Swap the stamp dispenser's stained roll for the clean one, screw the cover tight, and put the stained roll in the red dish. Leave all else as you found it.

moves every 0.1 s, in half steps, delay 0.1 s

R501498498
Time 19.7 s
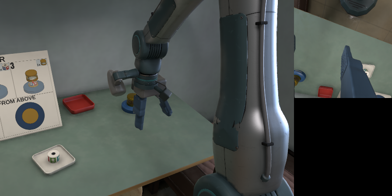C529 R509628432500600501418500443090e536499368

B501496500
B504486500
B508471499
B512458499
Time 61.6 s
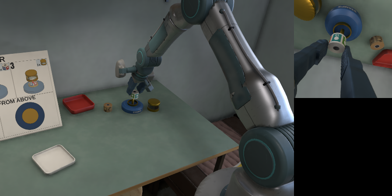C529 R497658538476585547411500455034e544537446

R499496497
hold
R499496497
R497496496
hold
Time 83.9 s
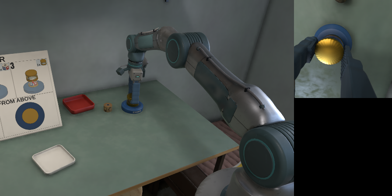C529 R501668544499600500494500600055e539575462

R508506497500540498500
R504506496500526498500
R502506498500516498500
R502506498500512498500
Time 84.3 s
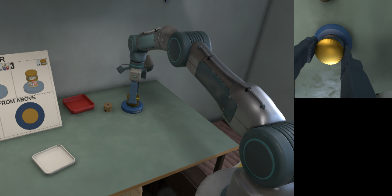C529 R502668544500600500510500600055e540574462

R500506498500510500500
R500498498500498500500
hold
hold
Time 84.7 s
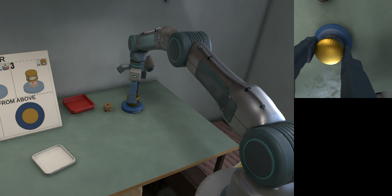C529 R502668544500600500510500599055e540574462

hold
hold
R502502498500510500500
R504508498500518500500
R502508498500516500500
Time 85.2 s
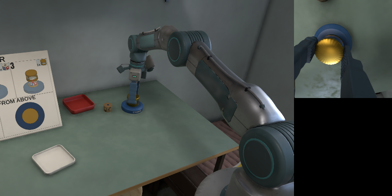C529 R503668544500600500515500599055e540574462

hold
hold
R502508498502510500500
R504508497502518500500
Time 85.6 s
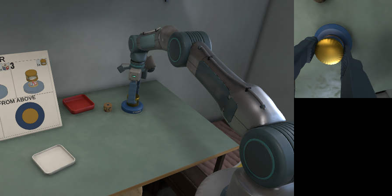C529 R503668544500600500521500598055e540574462

hold
hold
hold
R503508497500512500500
R503508497500518500500
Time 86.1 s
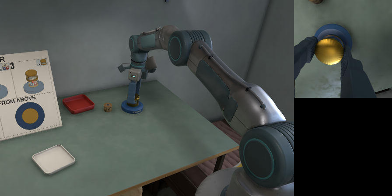C529 R503668544500600500524500597055e540573462

R503508497502516500500
hold
hold
hold
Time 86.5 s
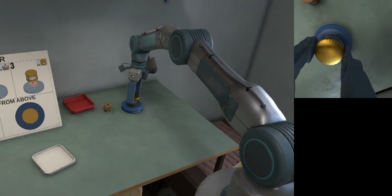C529 R504668544499600500531500595055e541572462

R503508497499516498500
R507508496499526498500
hold
R505506496500512500500
